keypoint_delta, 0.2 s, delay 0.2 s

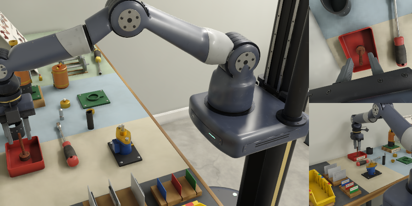R -381 576 755, 1 100 0, 91 -1 42, 39. Base. Camera 1519, 0 52 85, 100 0 0

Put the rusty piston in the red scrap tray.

R520437506448500477548500523 B500500500
